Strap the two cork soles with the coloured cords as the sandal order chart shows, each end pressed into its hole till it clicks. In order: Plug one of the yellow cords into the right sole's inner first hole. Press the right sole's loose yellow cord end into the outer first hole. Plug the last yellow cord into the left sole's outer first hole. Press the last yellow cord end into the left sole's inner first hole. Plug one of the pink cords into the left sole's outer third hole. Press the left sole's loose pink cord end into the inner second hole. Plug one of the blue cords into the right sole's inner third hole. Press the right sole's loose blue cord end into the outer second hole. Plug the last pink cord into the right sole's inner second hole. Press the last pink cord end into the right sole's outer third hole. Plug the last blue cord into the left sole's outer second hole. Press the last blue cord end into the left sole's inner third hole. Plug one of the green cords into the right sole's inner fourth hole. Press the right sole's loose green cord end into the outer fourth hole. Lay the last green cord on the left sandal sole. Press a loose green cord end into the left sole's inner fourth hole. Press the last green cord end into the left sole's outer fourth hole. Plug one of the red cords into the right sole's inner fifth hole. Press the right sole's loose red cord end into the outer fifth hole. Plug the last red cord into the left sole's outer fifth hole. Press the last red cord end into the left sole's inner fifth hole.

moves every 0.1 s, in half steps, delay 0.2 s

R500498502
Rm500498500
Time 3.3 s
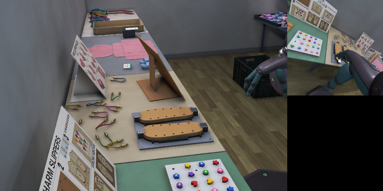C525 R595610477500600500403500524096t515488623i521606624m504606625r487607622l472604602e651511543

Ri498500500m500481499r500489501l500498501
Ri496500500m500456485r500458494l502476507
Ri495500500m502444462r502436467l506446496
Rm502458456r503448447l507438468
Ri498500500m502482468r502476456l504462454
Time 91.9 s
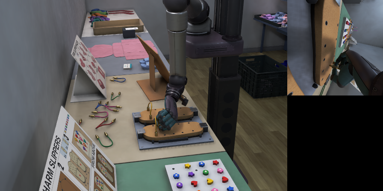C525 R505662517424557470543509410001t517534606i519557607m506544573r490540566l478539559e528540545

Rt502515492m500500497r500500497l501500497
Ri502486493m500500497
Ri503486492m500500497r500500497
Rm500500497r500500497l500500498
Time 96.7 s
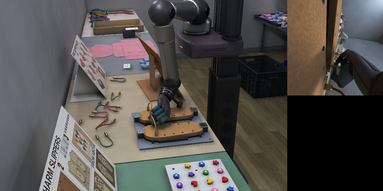C525 R498664527423552463538490408000t517536605i519556607m507545563r490543556l478542551e514552549

R503506507
hold
R503508505
hold
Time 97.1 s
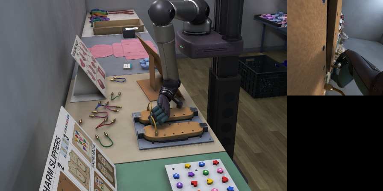C525 R498664527423552463538490408000t517536605i519556607m507545563r490543556l478542551e514553549

hold
R503504505
R502502502t503513493i503487492
R502500502t501505498i501495498
R502498502t500499500i500501500
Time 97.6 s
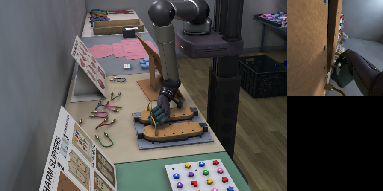C525 R498664527423552463538490408000t517536605i519556607m507545563r490543556l478542551e514553549

R504492501t500496501i500503500
R504484501i500503499
R504476499t500497500
R502474500t500500499
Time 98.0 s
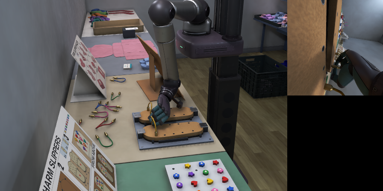C525 R498664527424553463538491408003t517534606i518558608m507545563r490543556l478542551e514552549

R502480500i499502500m500500501r500500501l500500501
Rt500501500i499502501m500499505r500498504l500498504
Rt500500501m500500506r500499503l500499503
Rt500504501i500496501m500499510r500498509l501498508
